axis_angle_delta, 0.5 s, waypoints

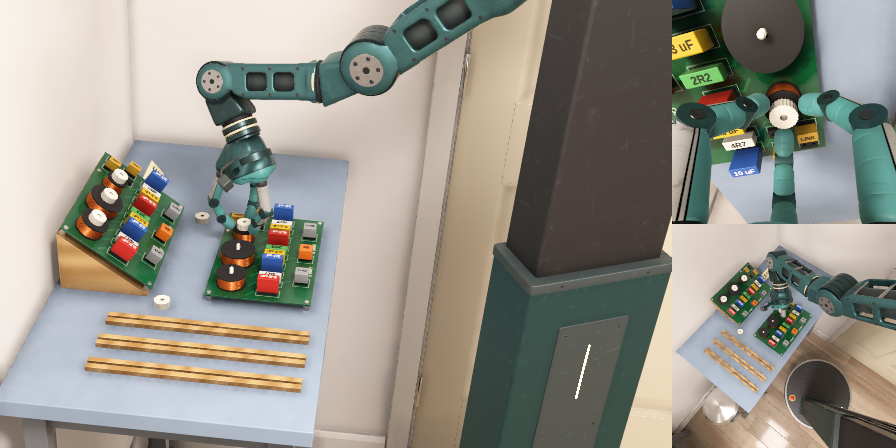R 319 366 52, 1 0 -100, 93 38 1, 30, tips 0 -23 152, 20 12 152, -21 12 152. Base. Camera -1089 795 949, 79 -33 -52, -35 -93 7

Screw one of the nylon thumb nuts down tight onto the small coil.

position: 0.0 0.0 0.1; rotation: 0.00 0.00 1.00 63.6; gripper: 3.0; thumb: 0.0 0.0 0.0; index: 0.0 0.0 0.0; middle: 0.0 0.0 0.0
base: 0.0 0.0 0.0
